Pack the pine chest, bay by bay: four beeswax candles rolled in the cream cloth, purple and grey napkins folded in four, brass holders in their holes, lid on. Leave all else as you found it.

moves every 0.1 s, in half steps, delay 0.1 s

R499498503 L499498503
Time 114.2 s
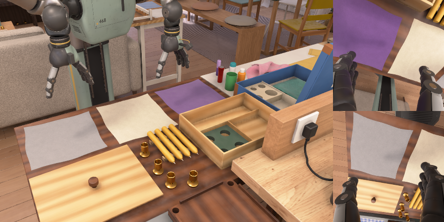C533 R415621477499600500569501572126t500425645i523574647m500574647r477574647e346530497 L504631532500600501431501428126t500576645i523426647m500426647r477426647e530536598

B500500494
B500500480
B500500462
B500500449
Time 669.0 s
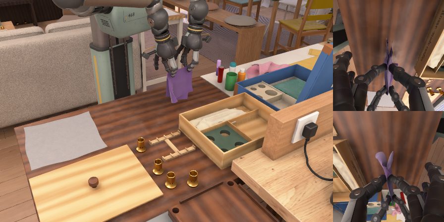C533 R503632525521597512450500587000t500488646i523580644m500505648r477580644e426545481 L522632538487599492550500414000t500509646i523420644m500491647r477420644e563529605

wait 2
R502496504 L502496504
R505492504 L505492504
R511488504499500498500 L510488506497500499500
R516484505497498499500 L516484505
R520478508497498499500 L522478507497500499500
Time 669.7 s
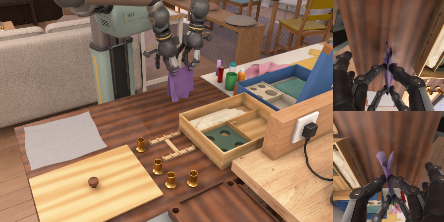C533 R505630525521597512450500587000t500488646i523580644m500505648r477580644e427545481 L523630538487599491550499414000t500509646i523420644m500491647r477420644e564528607

R526474507496500497500 L526472507496500497500
R530468507496500497500 L529470508496500497500
R533466508495500498500 L533466508496498497500e502480530
R533464508495500498500 L536464509496498497500
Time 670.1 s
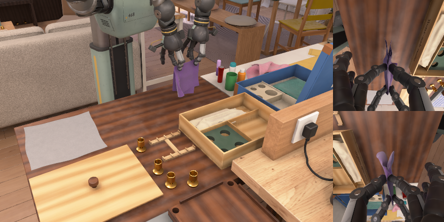C533 R511624526523597510449503586000t500488646i523580644m500505648r477580644e431541483 L529624539488599489551496414000t500509646i523420644m500491647r477420644e565526612

R533466508496498497500 L534464510496500497500
R530468507496498497500 L531468509496498497500
R528472506496500497500e523478515 L528472506496498497500
R522476504496500497500 L522476507
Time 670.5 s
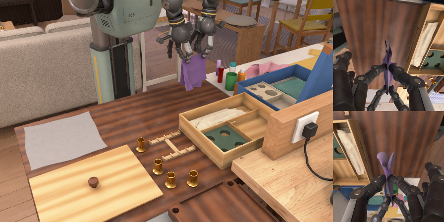C533 R517618527524597507449506586000t500488646i523580644m500505648r477580644e437537486 L536618541490599486551493414000t500509646i523420644m500491647r477420644e566522619

R518480504 L516480505497500499500
R509488504 L511488504
R505492502 L506492504499500498500
hold
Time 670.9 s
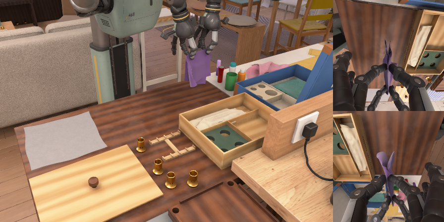C533 R522614528525597506449508585000t500488646i523580644m500505648r477580644e440533489 L540614541491598485552491415000t500509646i523420644m500491647r477420644e566520623

hold
R497498504
hold
hold
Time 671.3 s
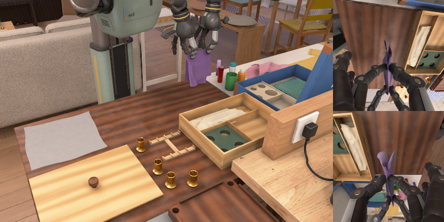C533 R522613528525597506449508585000t500488646i523580644m500505648r477580644e440533489 L540614541491598485552491415000t500509646i523420644m500491647r477420644e566520623

hold
hold
R497498499
hold
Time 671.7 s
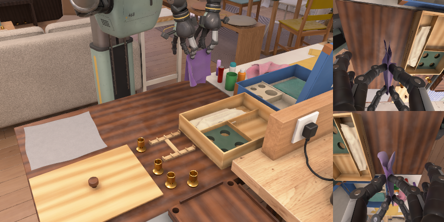C533 R522613528525597506449508585000t500488646i523580644m500505648r477580644e440533489 L541614542491598485552491415000t500509646i523420644m500491647r477420644e566520623

hold
hold
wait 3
B503498499
B511490496
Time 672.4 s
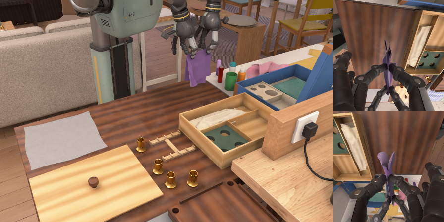C533 R522613528525597506449508585000t500488646i523580644m500505648r477580644e440533489 L540614541491598485552491415000t500509646i523420644m500491647r477420644e566520623

B522479491
R497504490500500500500t500510496m500485493r500499500 B532470487
Rt500511495i500499501m500483492 B537465485
Rt500512495i500498501m500482491r500498501 B535467486
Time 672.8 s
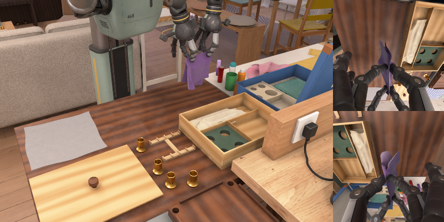C533 R521613516525597504451509586000t500488646i523580644m500505648r477580644e438533477 L539613529491598484550491414000t500509646i523420644m500491647r477420644e567520608

Rt500508497m500487495 B529472488
Ri500499500 L498492514t500490496m500514494r500501500 B519483492
Ri500501500r500501500 Lt500489495i500501501m500516493
R501494515m500488494 Lt500487495i500502501m500518492r500502501
